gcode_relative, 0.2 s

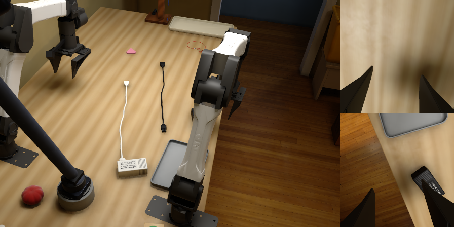R 398 -297 116, -7 5 -100, 1 100 5, 75. L 397 297 104, -8 0 -100, -1 100 0, 75. Camera -470 -425 833, 72 24 -65, 36 -93 5

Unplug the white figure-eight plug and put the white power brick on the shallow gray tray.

T2 G91 G1 X0.0 Y0.0 Z0.0 A0.0 B0.0 C0.0 S64.2
